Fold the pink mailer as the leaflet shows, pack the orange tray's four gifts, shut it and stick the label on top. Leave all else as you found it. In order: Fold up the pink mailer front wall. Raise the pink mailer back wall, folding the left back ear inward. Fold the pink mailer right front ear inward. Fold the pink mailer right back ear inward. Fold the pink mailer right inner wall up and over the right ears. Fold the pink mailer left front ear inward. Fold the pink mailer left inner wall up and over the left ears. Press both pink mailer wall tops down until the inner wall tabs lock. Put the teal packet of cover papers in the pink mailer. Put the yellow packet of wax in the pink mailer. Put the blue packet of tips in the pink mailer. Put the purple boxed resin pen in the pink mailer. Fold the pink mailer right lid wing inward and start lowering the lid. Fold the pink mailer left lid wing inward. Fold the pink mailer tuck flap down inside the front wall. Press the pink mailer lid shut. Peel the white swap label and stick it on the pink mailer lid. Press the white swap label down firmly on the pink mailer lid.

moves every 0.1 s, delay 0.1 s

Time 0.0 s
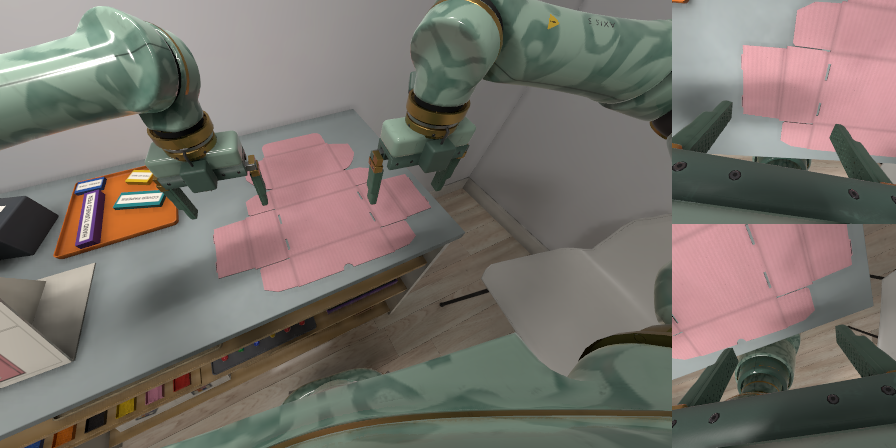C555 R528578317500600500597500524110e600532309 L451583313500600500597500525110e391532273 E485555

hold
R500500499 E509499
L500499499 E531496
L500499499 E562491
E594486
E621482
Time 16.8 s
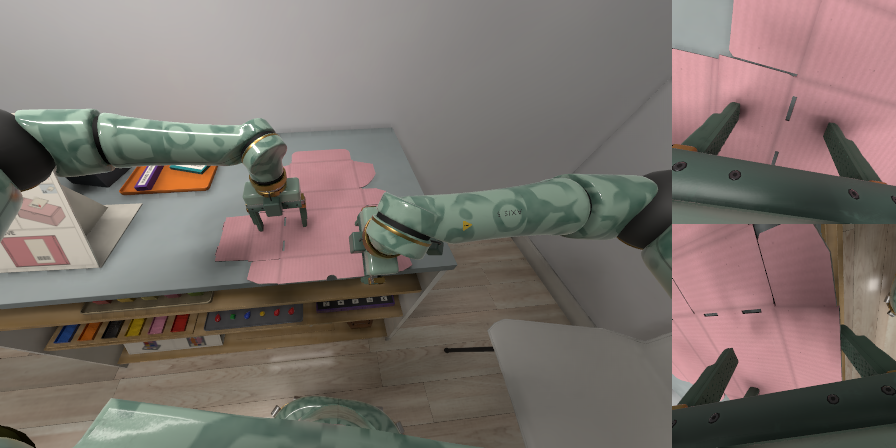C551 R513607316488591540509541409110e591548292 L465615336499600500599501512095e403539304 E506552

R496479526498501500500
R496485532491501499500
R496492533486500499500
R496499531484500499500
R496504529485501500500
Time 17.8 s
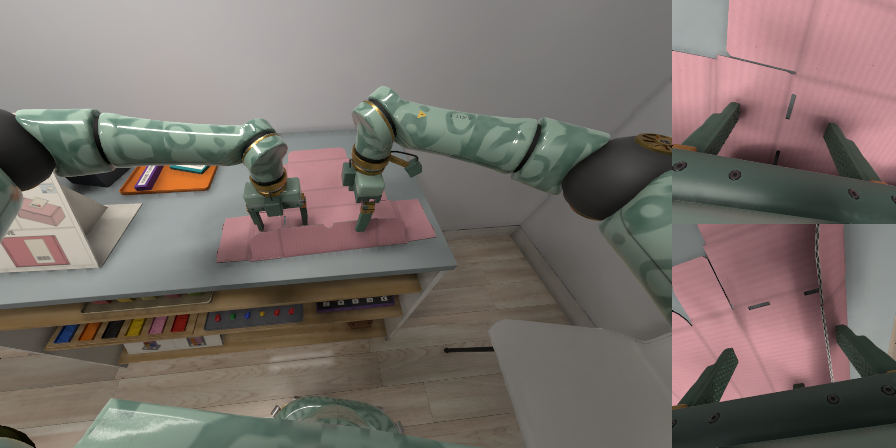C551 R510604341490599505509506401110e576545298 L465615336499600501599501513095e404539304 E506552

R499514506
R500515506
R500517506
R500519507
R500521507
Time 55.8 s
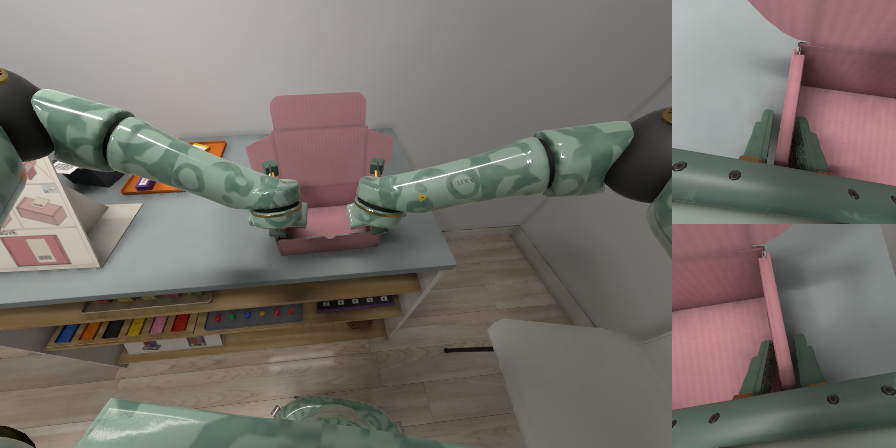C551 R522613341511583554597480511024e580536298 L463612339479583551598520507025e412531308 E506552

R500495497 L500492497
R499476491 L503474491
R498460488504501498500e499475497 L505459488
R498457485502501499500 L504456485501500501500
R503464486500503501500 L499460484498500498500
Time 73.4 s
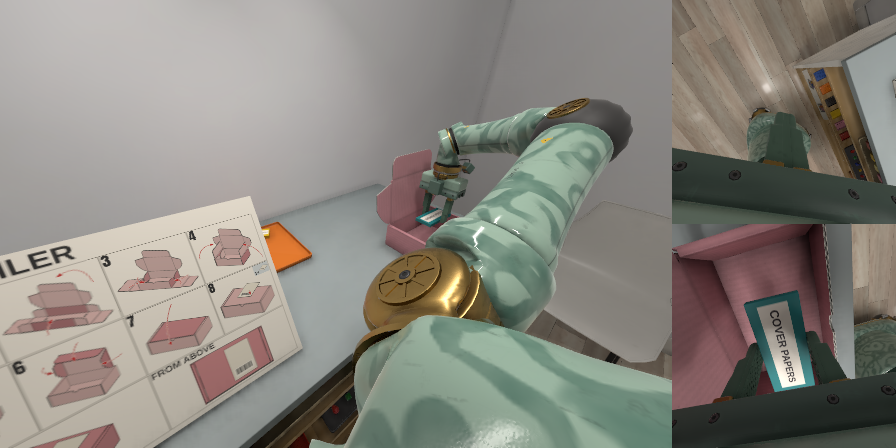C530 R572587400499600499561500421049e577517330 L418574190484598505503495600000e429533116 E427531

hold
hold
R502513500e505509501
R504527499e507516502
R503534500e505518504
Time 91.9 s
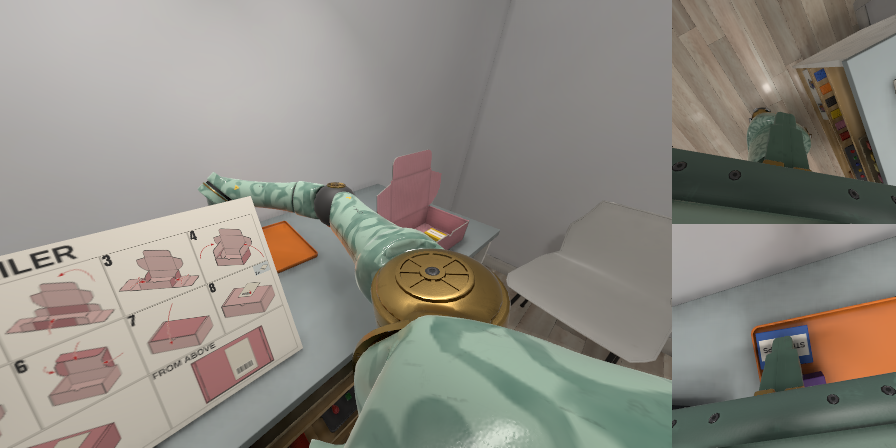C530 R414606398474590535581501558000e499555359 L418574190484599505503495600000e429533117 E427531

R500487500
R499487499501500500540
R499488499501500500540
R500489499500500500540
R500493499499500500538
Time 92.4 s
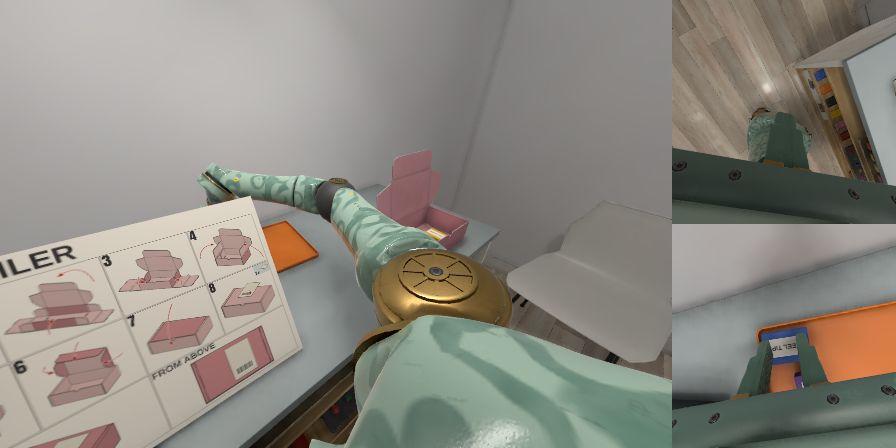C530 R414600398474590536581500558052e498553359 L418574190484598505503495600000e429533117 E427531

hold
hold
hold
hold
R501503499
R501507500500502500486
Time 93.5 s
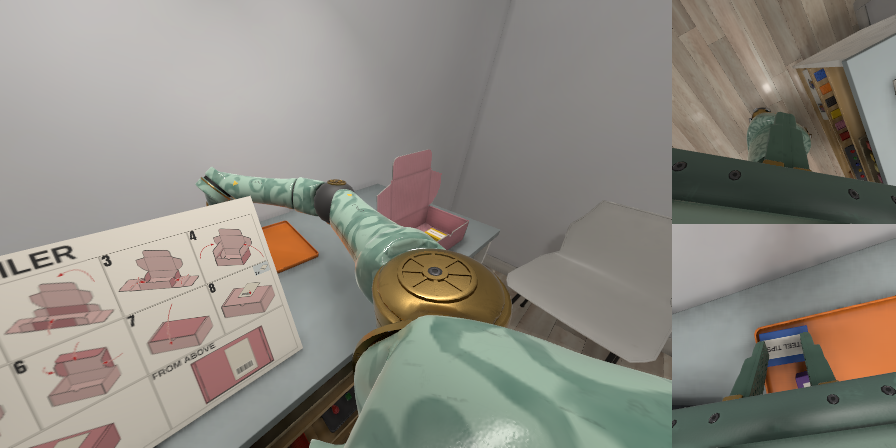C530 R414604398476590537583500555022e498555359 L418574190484599505503495600000e429533117 E427531

R500506499500500500489
R498504498
R496503497500499500500
R493502495500498500500
R491502493500498500500
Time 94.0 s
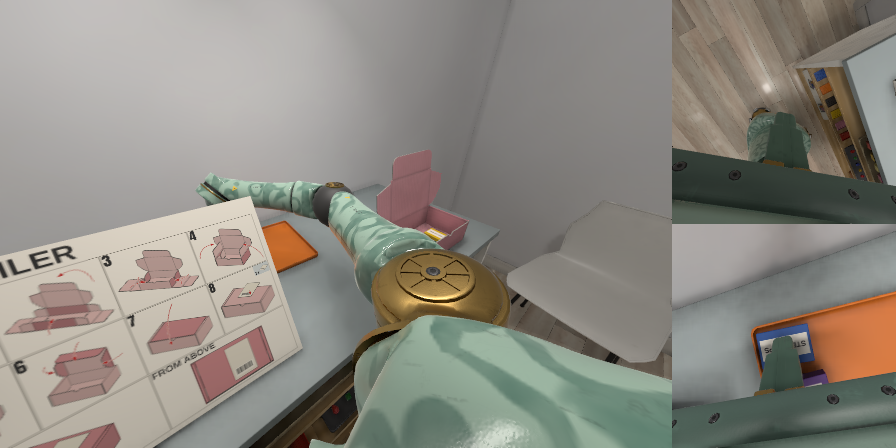C530 R413606397475590537583500556000e496556359 L418574190483598505503495600000e429533117 E427531

R490502492500498500500
R491502492499497500500
R495501495
hold
hold
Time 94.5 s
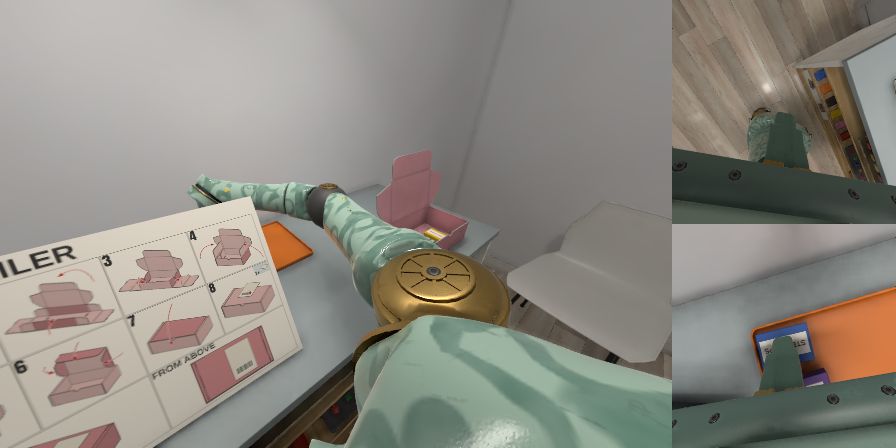C530 R409606394474590535581500559000e494556358 L418574190484598505503495600000e429533117 E427531

R500500500
hold
R500499500
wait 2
R502500501
R504500502
R505500503
R504500503
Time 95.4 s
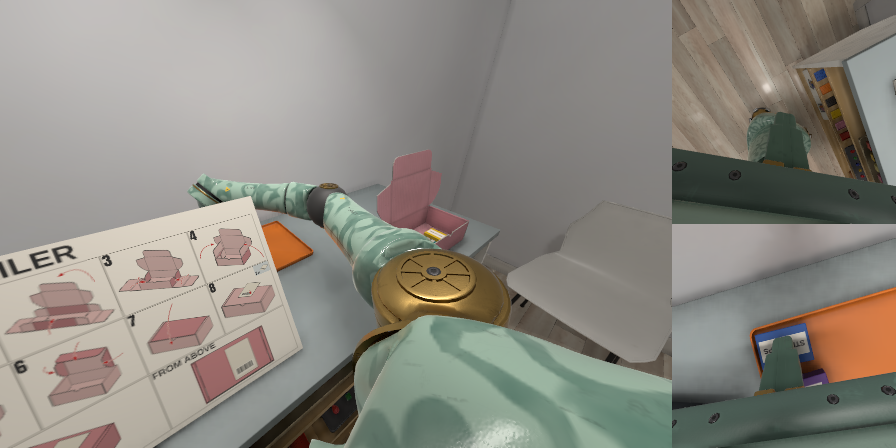C530 R409606395474590535581501559000e495556358 L418574190484598505503495600000e429533117 E427531

R504500503
R504500503
R503500502
hold
hold
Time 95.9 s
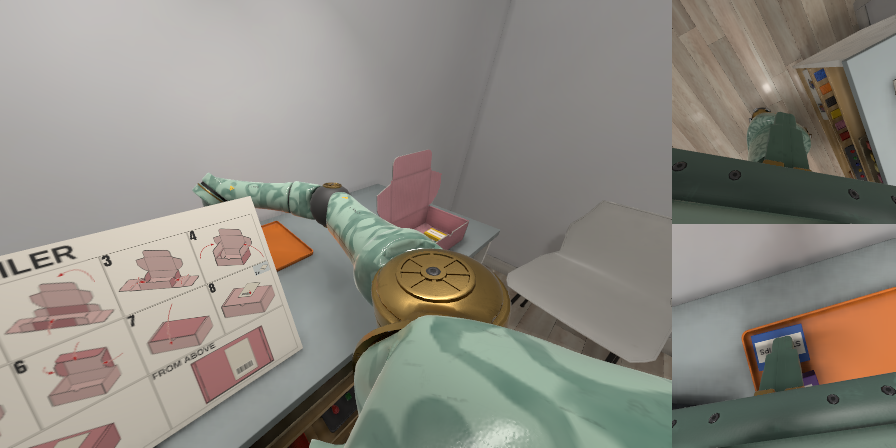C530 R411606396474590535581501559000e496556358 L418574190484599505503495600000e429533117 E427531

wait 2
R503500502
R505500503
R507500504
R507500505
R506500505
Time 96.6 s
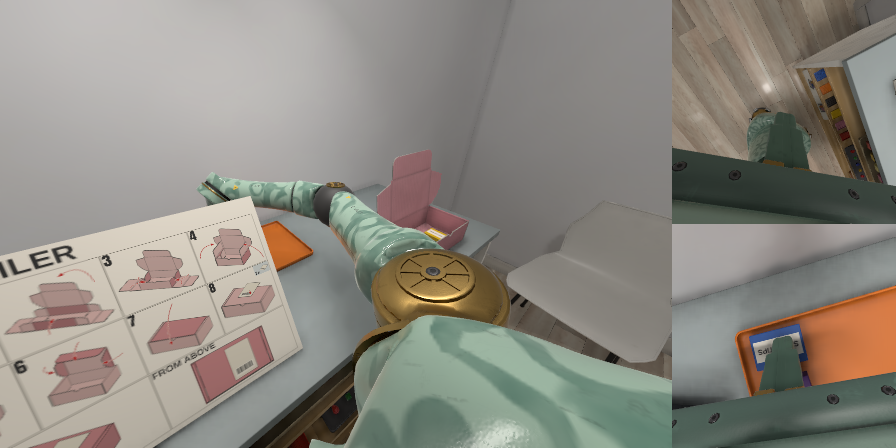C530 R413606398474590535581501559000e498555359 L418574190484598505503495600000e429533117 E427531

R505499505
R504495503
R502489500
R499487498
R498488498501500500540
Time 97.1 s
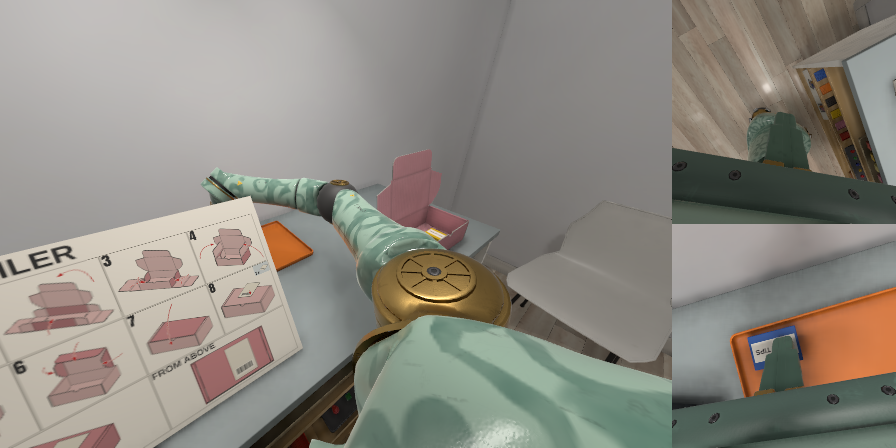C530 R415603398474590535581501559000e499554360 L418574190484598505503495600000e429533117 E427531

R498489498501500500540
R498489498500500500540
R499493499499500500538
hold
hold
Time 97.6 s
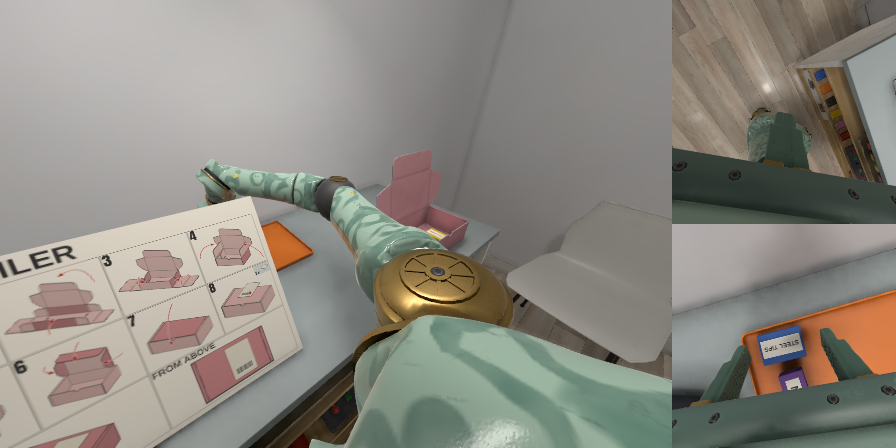C530 R414599398474590535581500559078e498552360 L418574190484598505503495600000e429533117 E427531

hold
hold
R500499499
R500500499
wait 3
R498508499500497500500
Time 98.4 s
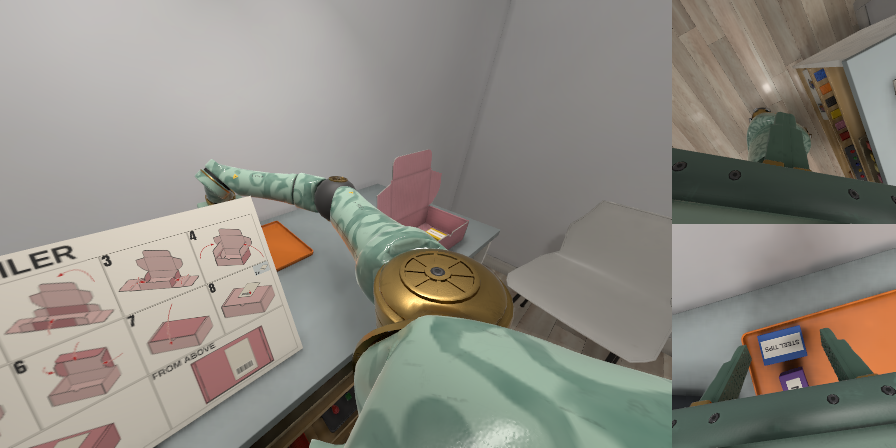C530 R414599398474590535581500559078e498552359 L418574190484599505503495600000e429533116 E427531

R497516498501495500497
R498516499501496500500
R500512499
R500511499
R500510499
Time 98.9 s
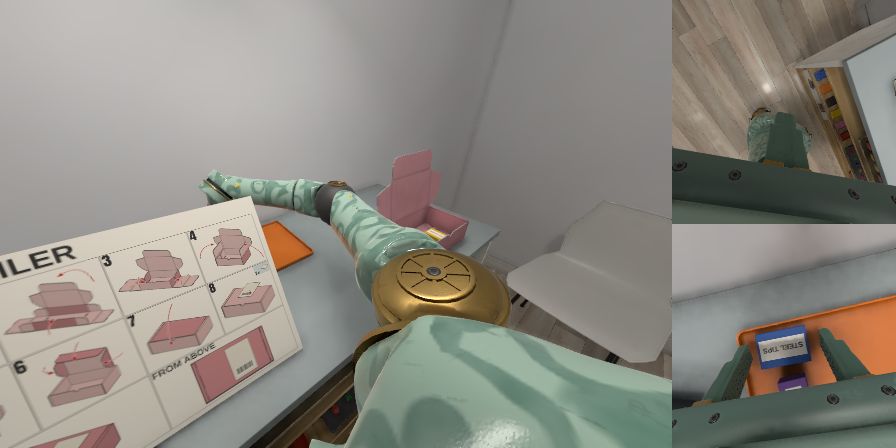C530 R413606397472590534578500563075e498555359 L418574190484599505503495600000e429533116 E427531

R500506500
hold
hold
hold
R501499500500500500481
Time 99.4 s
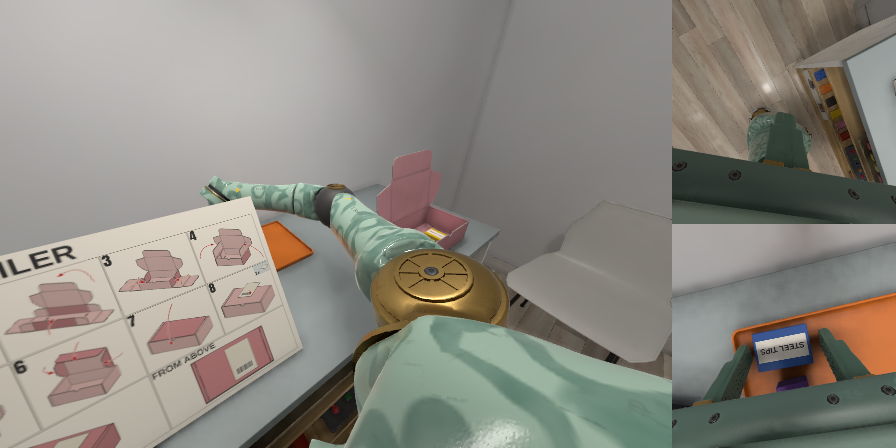C530 R413609397472590534578500563075e498556359 L418574190484598505503495600000e429533117 E427531

hold
hold
hold
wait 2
R501484500499501500500
R503470499499502501500
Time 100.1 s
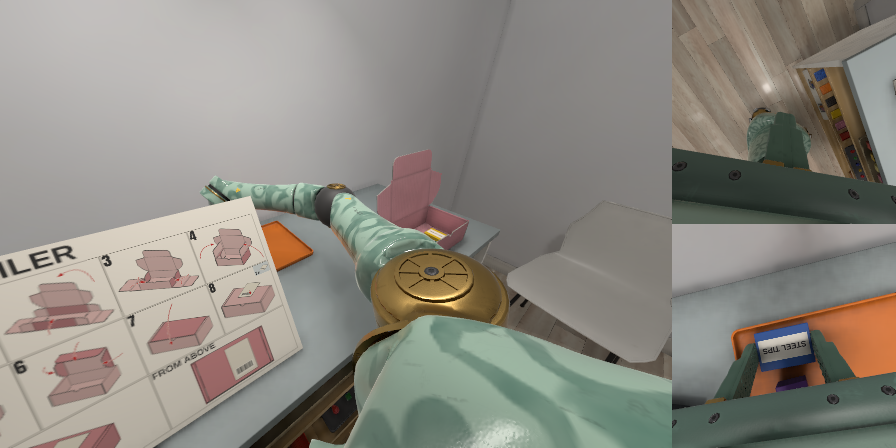C530 R413606397473590534578500563059e498555359 L418574190484599505503495600000e429533116 E427531

R509472497497506502500
R516483496495511503500
R520491495494514504500
R521494494493515505500
R522495494492516506500
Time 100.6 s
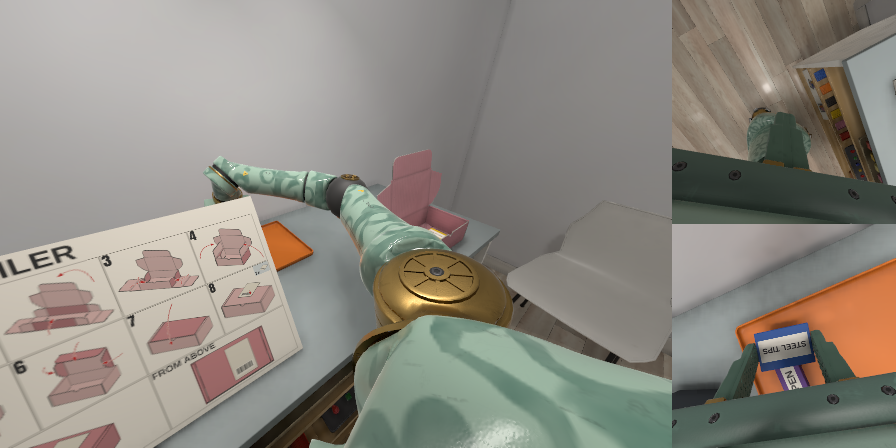C530 R421597395473591531589511545059e506552361 L418574190484599505503495600000e429533116 E427531

R523496494492516506500
R523496494492516505500
R522495494492516505500
R522496494492516505500
R522496494492516505500
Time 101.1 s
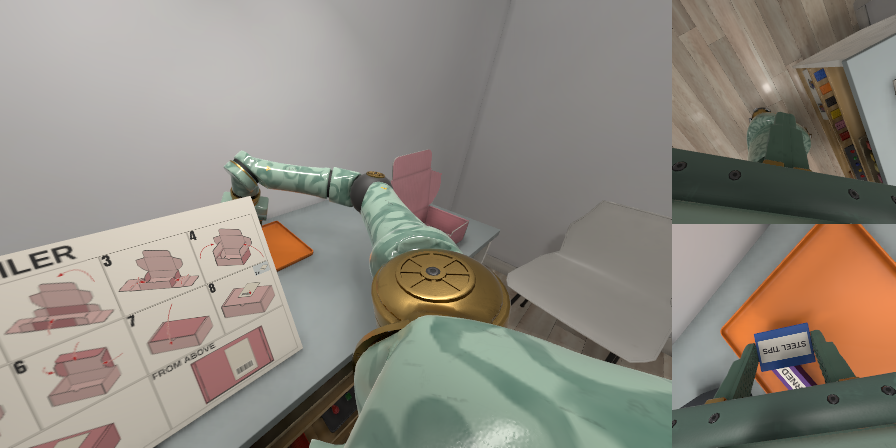C530 R433595392472592526596525513059e519551363 L418574190484599505503495600000e429533117 E427531

R522495494492516505500
R522495494492516504500
R522495494492516504500
R522496494493516504500
R523496494493516504500
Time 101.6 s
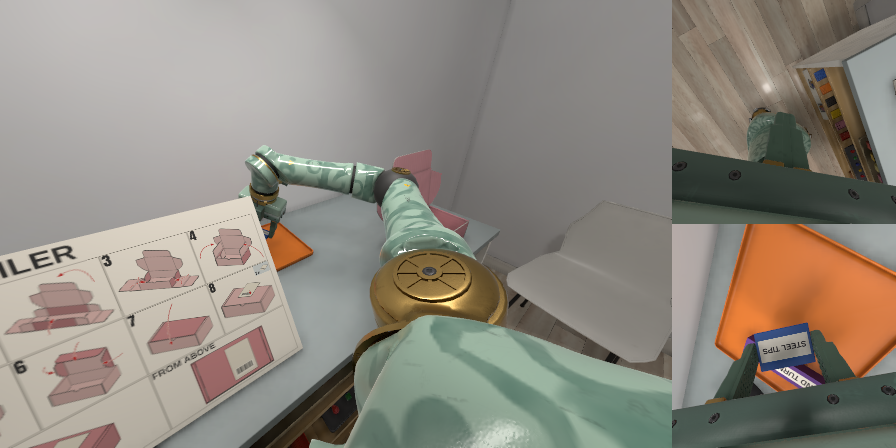C530 R445593389471593522592533478059e532548362 L418574190484599505503495600000e429533116 E427531

R523496494492516504500
R522496494492516503500
R521496494492517503500
R522495494492517503500
R522495494492516503500
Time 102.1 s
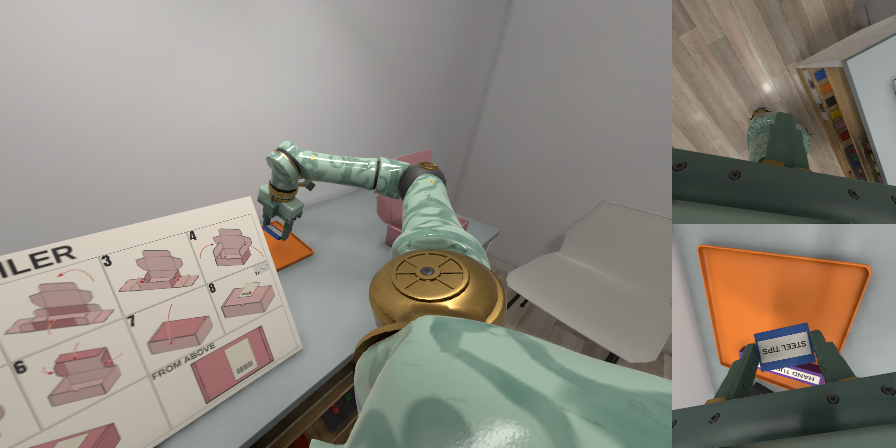C530 R457590385471594517577533446059e544545359 L418574190484599505503495600000e429533116 E427531

R522496494492516503500
R522496494492516503500
R522496494492516503500
R521496495492516503500
R521496495492516503500
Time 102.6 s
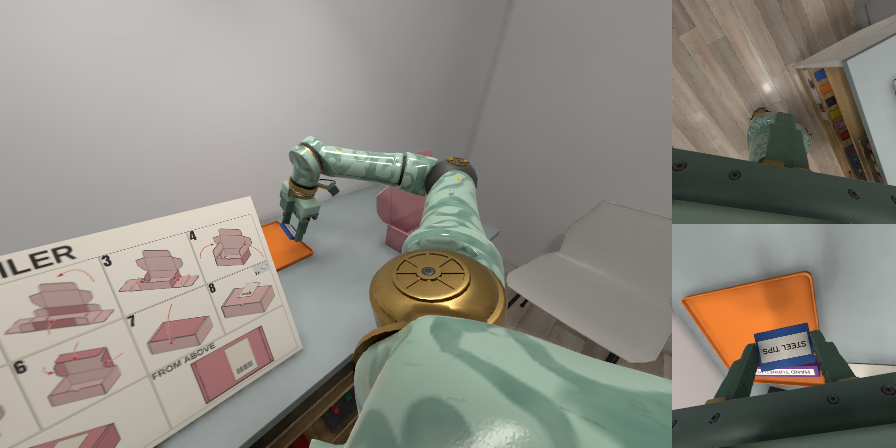C530 R469588383470595512554527420059e555541355 L418574190484599505503495600000e429533117 E427531

R520496495492517502500
R520496496492517501500
R519497496492516501500e514502492
R519497496492517501500
R519496497492517501500
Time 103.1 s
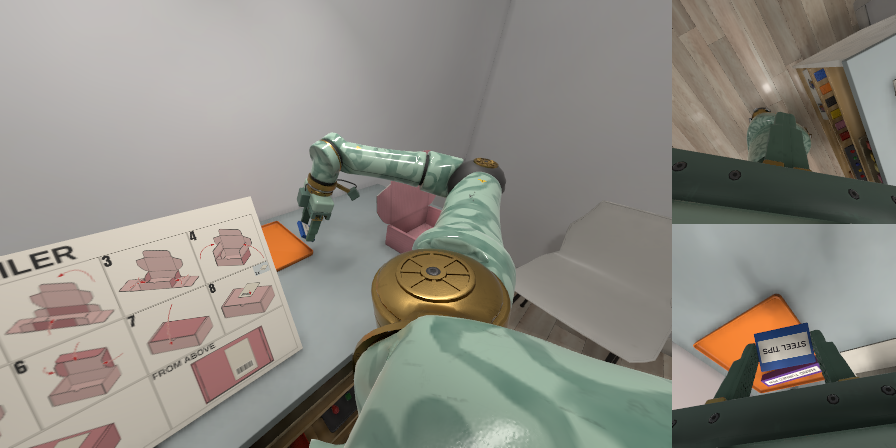C530 R480587380470595508524515404059e564541350 L417574190484598505503495600000e429533117 E427531

R518496497493516501500
R518497496493516501500
R519497496492517501500
R518497497492516501500
R511498498496510500500
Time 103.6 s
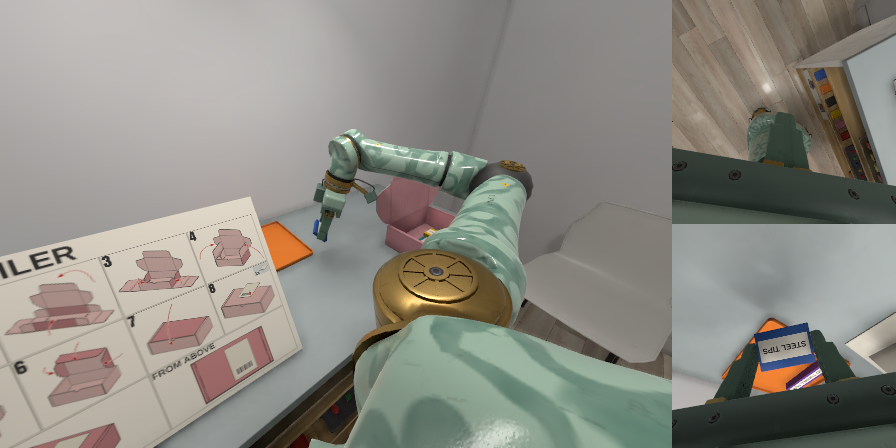C530 R490585379470595503492501400059e571540344 L417574190484599505503495600000e429533117 E427531

R503499499499503500500
hold
hold
R508498499497507500500
R516497497494514501500e510504491
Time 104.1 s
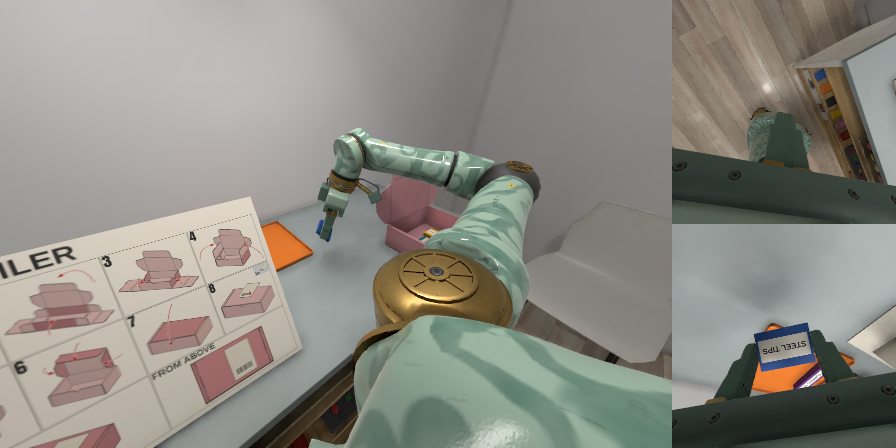C530 R492585378470595503485498401059e572540343 L417574190484599505503495600000e429533116 E427531

R519496496492517501500
R519496497492517501500
R519496497492517500500
R519497496492517500500
R519497496493517500500
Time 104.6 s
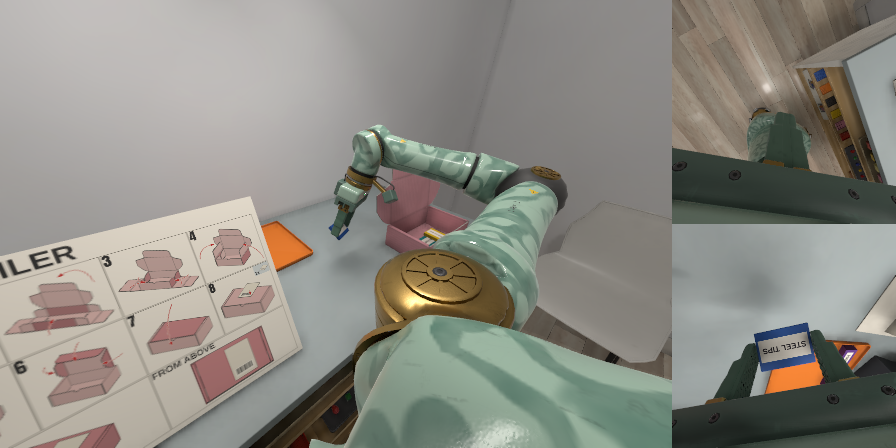C530 R502583376469595499454484413059e579541337 L418574190484598505503495600000e429533117 E427531

R518497496493517499500e509502490
R518496497492516499500
R519497497492516499500
R519497496492517499500
R518496496492517499500
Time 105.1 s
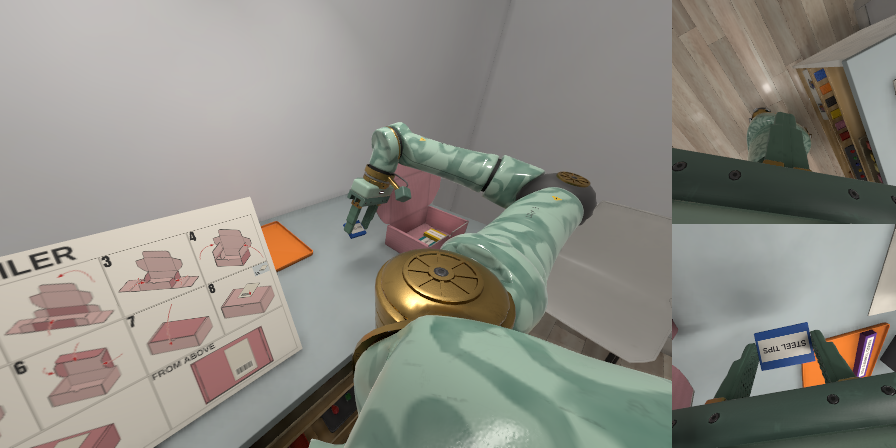C530 R513581375469595495428473436058e584541331 L417574190484599505503495600000e429533117 E427531

R518496497492517499500
R518497497493516499500
R519497496493516499500e506502490
R519497496492517499500
R518497498492517499500
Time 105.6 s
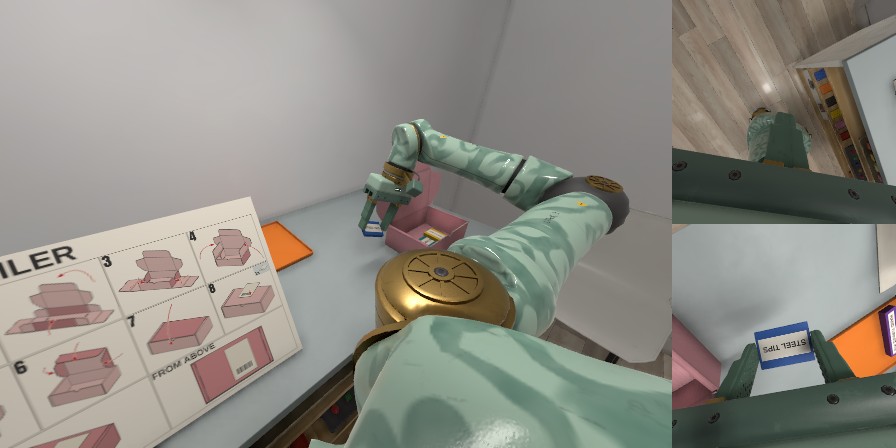C530 R522579373469595491413468463058e587540326 L418574190484599505503495600000e429533117 E427531

R519497499492516498500
R519499502492516498500
R520500504492517498500
R521501507492516498500
R522503510492516497500
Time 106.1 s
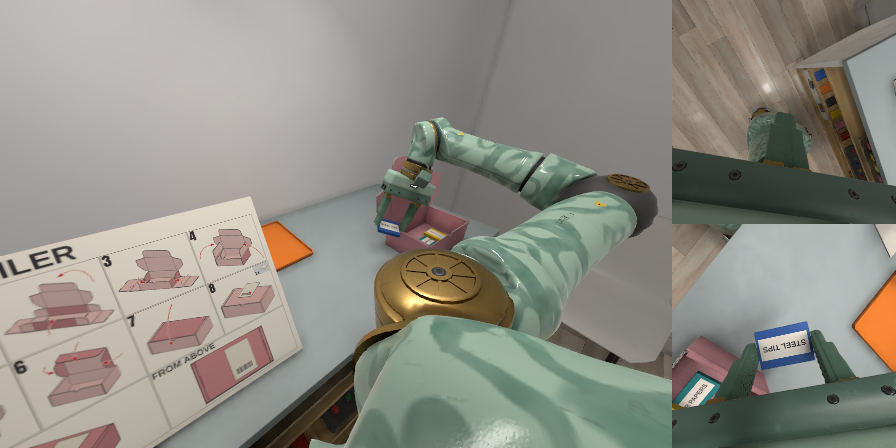C530 R534579375468594486405468501058e589538321 L418574190484598505503495600000e429533117 E427531

R522504512491516497500e498498503
R522504514491516497500
R522505515492516497500
R522505514492516497500
R522505514492516497500
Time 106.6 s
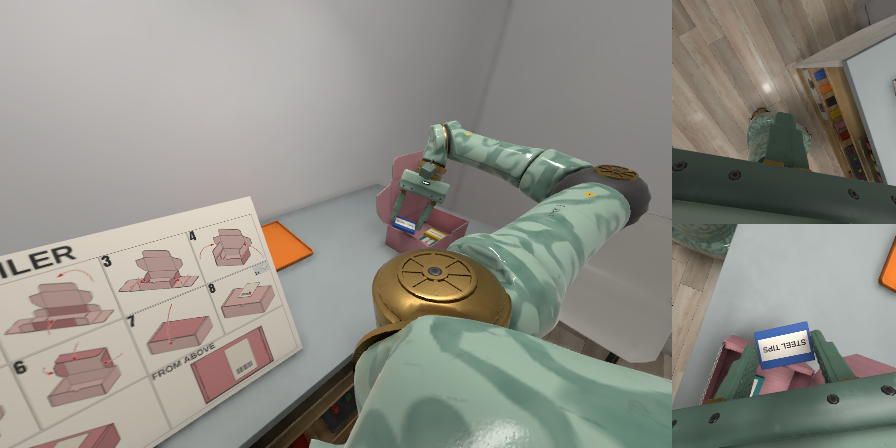C530 R546582382468593481409476535058e587536324 L418574190484598505503495600000e429533117 E427531

R522505515492516497500
R522504514492516497500
R522504514492516497500
R522505514491516497500
R522505515491516496500
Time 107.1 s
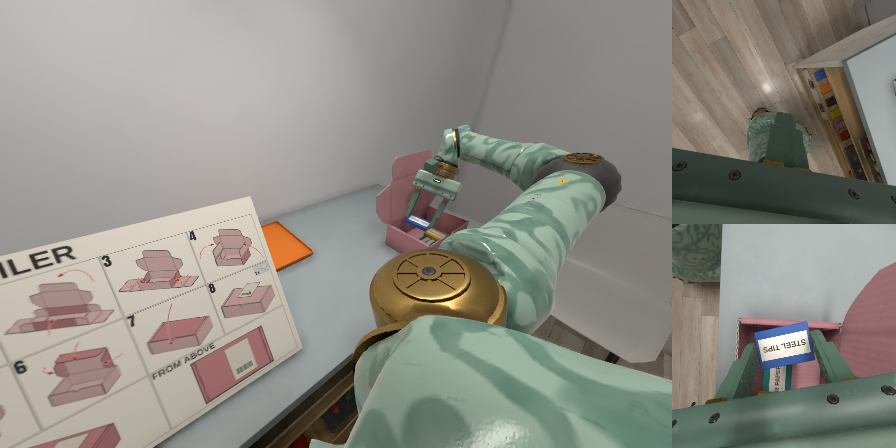C530 R559584390466591476424489565058e582533331 L418574190484598505503495600000e429533117 E427531

R522505515492516496500
R520505514493515497500
R512503508496509498500
R504501502499503499500
R501499500
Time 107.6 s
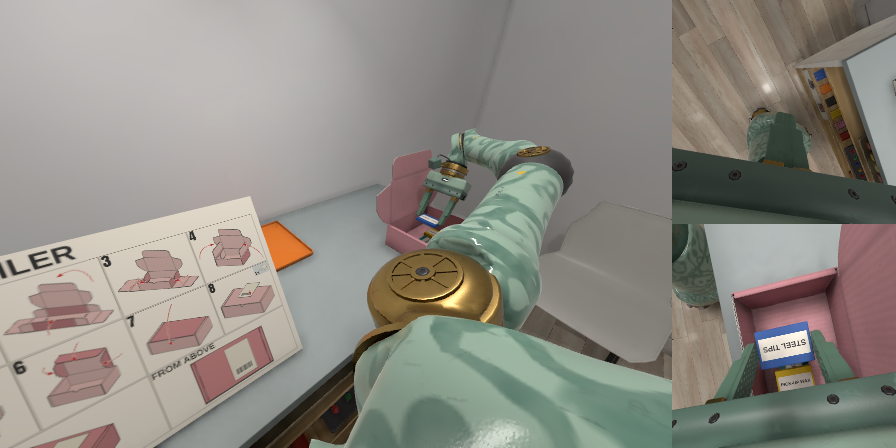C530 R567586395465590473439500580058e576533338 L418574190484598505503495600000e429533116 E427531

hold
hold
hold
hold
R500513499e503511500
R500526499e505519500
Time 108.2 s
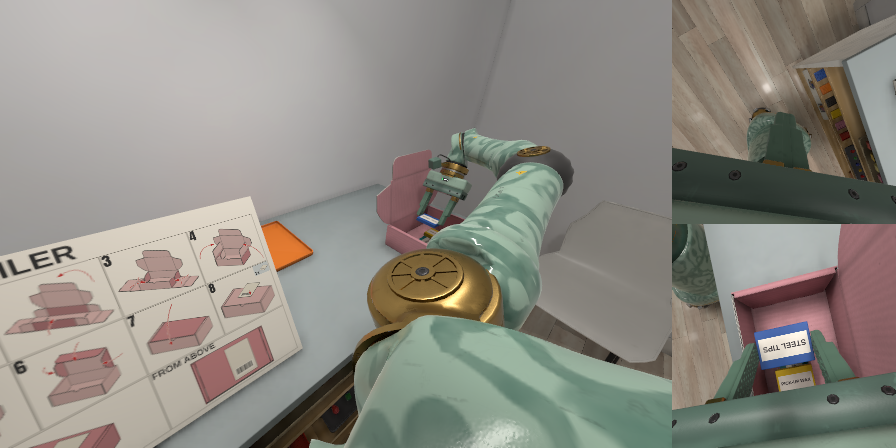C530 R567587395466590474439500579058e577535338 L418574190484598505503495600000e429533117 E427531

R499532500
R500532500
R500527500
R500520500500500500500
R501513500
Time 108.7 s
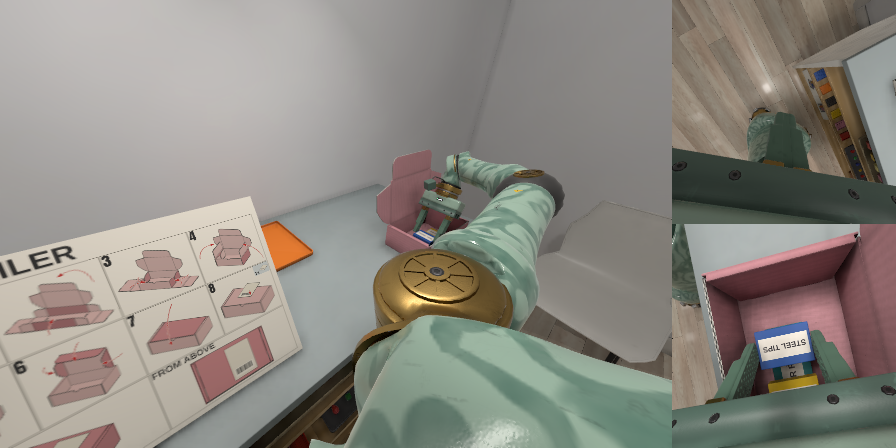C530 R566602395465590473439500579058e577543338 L418574190484598505503495600000e429533116 E427531

R501508500
R500504499
R500502500500500500513
hold
hold
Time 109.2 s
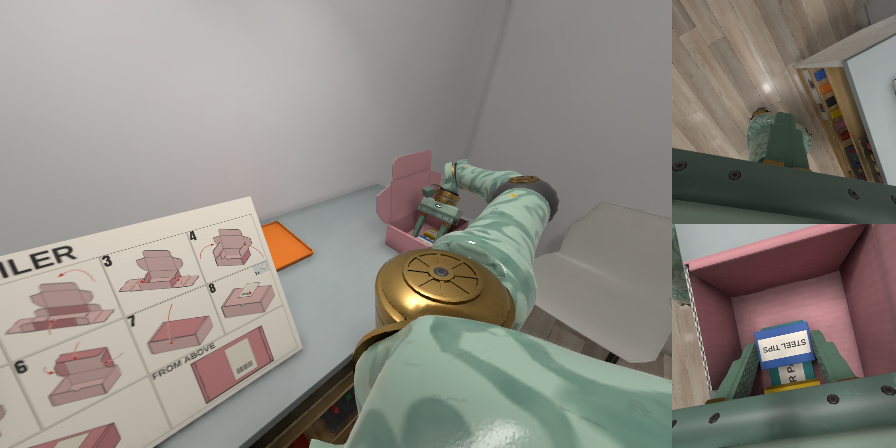C530 R566606395465590473439500579072e577545339 L418574190484598505503495600000e429533117 E427531

hold
hold
hold
hold
R501477499
R500456499500499500500
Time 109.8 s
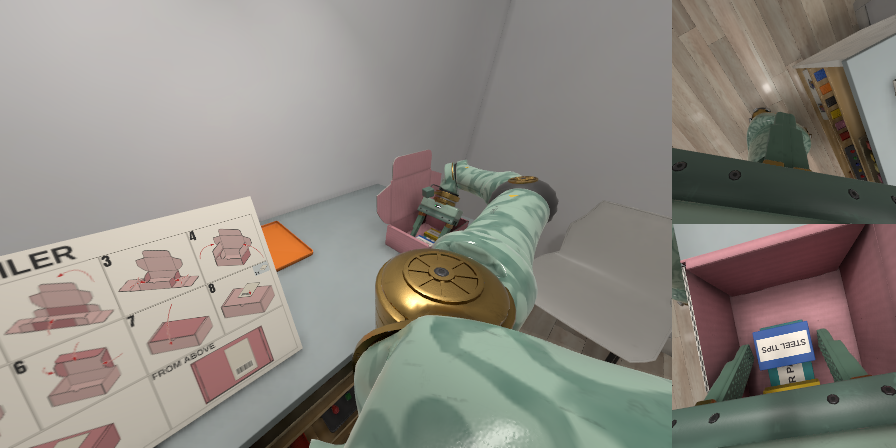C530 R566603395465590473439500579072e577543338 L418574190484598505503495600000e429533116 E427531

R496453496501498500500e502475495
R490459493502496500500e506481489
R480470486505492500500e513486481
R470481479507489501500e518494476
R464488475508486501500e518501476
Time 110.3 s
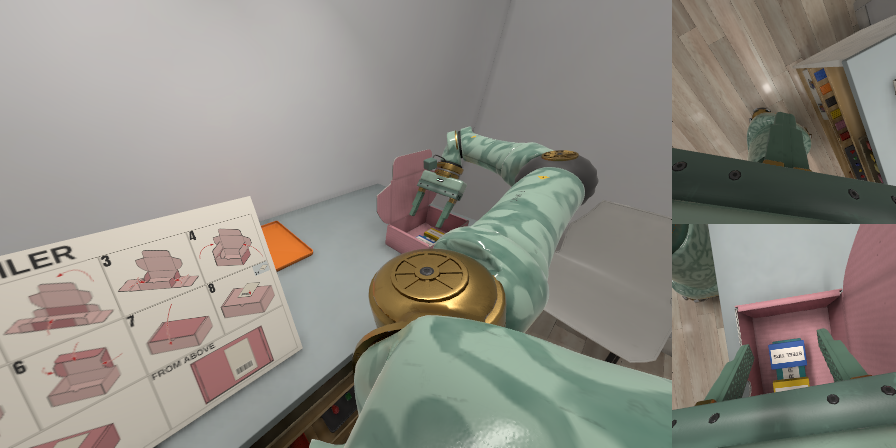C530 R558584390468592476430495572072e582533331 L418574190484599505503495600000e429533117 E427531

R462491474509485501496
R460492474509485501500
R459493474509485501493
R458495477508484501500
R456497482508484500497e497509507
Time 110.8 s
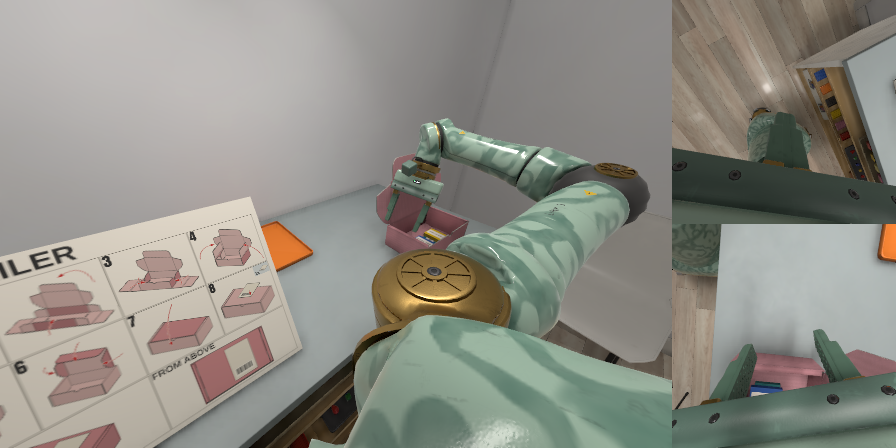C530 R536580376473595483413484547065e587536324 L417574190484599505503495600000e429533117 E427531

R454499487508484500500e492510515
R453501490507484500497e487507521
R452503494506484499500e482505527
R452505498506484499496
R451507500506484499500
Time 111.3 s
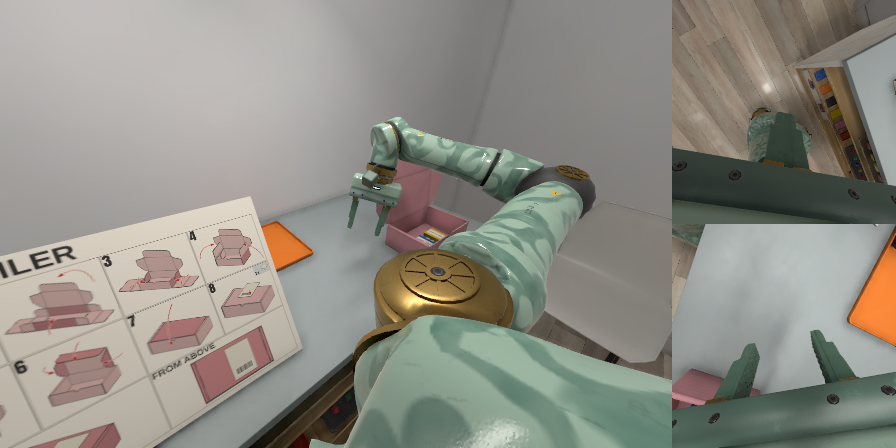C530 R509581372480597489403481516055e579539336 L417574190483598505503495600000e429533117 E427531

R451508500505484498497
R452509500504484498500
R452510502504484498500e459507531
R452510503504484498500
R452510503504484498500
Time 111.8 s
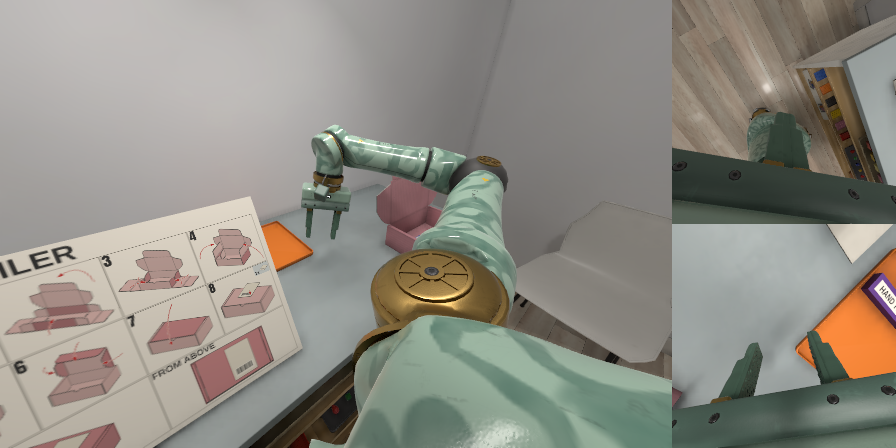C530 R482586372487599492402486483052e557541353 L418574190483598505503495600000e429533116 E427531

R452511502503484498500
R453511502503484498500
R452511503504484498500
R452511504504485498500
R452511504504485497500
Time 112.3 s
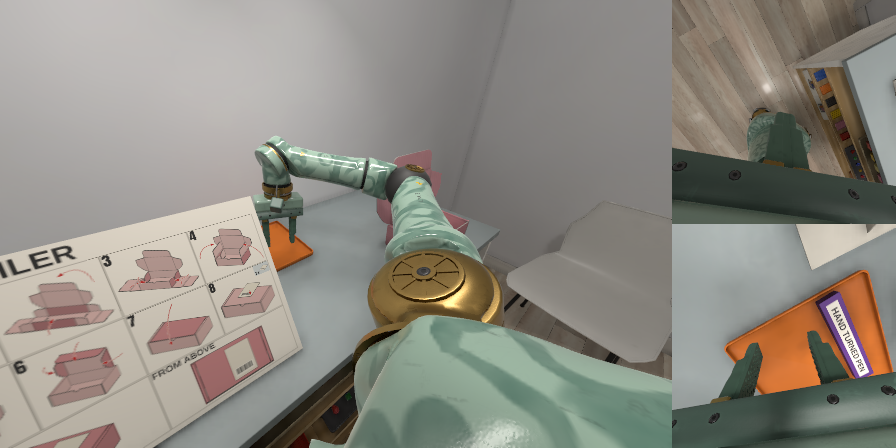C530 R458592373494600494410492456052e535547362 L418574190483598505503495600000e429533116 E427531

R452511503504484497500e446509501
R452511503503484498500
R456509504503485498500
R473506503503491499500
hold
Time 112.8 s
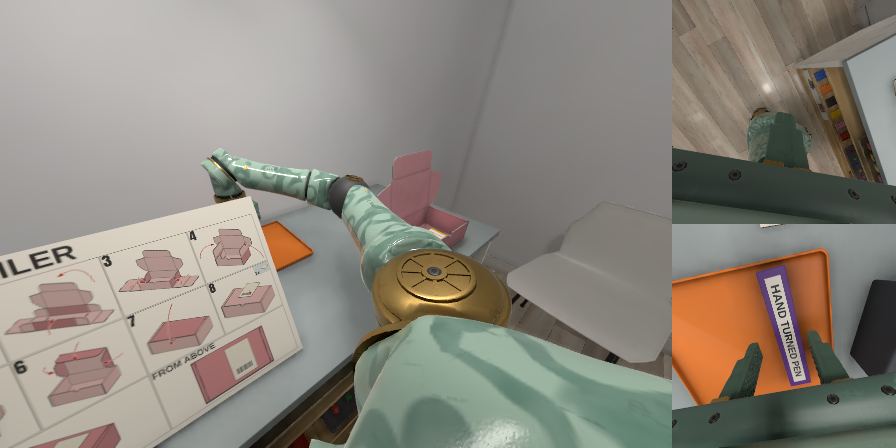C530 R433599375501600499427500432052e503552361 L418574190484599505503495600000e430533117 E427531

hold
hold
hold
hold
R502508499
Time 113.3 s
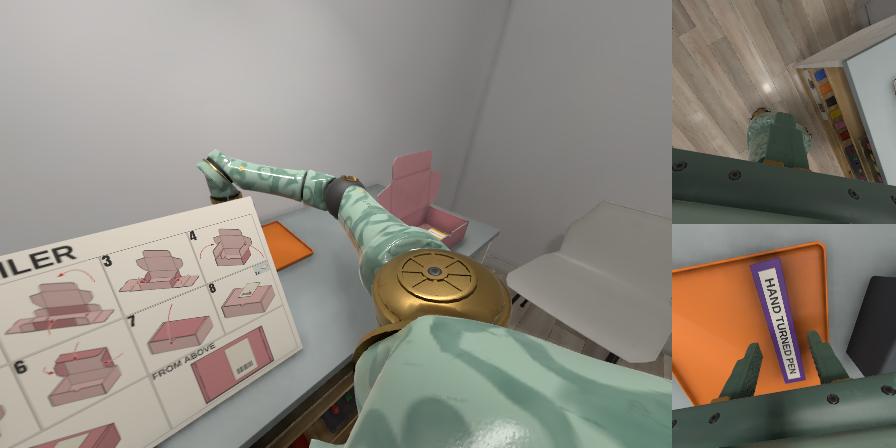C530 R432598375500600500427500432052e503552361 L418574190484599505503495600000e429533117 E427531

R503517498
R502519499
R501516500
R500515500
R500514500
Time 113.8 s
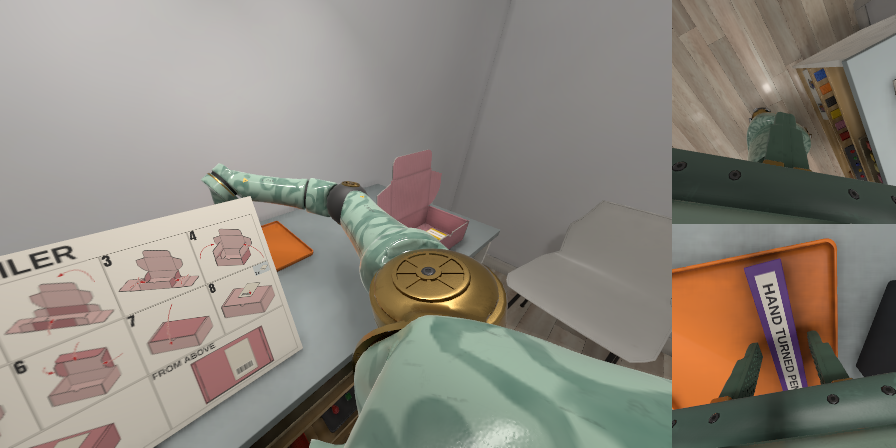C530 R433608374500600500427500432052e504556361 L418574190484599505503495600000e429533117 E427531

R500508500
hold
hold
R501500500500500500477
hold
hold
